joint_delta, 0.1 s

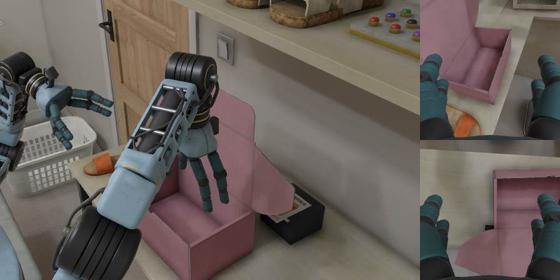R joints 157 18 -132 58 148 -115 -62, 430 -184 1204, 0 0 -100, 0 100 0, 112, tips 19 -66 131, 19 66 131, -19 66 131, -19 -66 131. L joints 74 54 -11 116 -66 87 -96, 374 157 1195, 38 -82 -42, -93 -34 -17, 112, tips 19 66 131, 19 -66 131, -19 -66 131, -19 66 131. Torso joints 545. Base. Camera 25 -759 1741, 52 67 -53, 79 -61 0

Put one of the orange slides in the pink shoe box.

R490499498490497500492500 L502493489495492498497500 B472513515
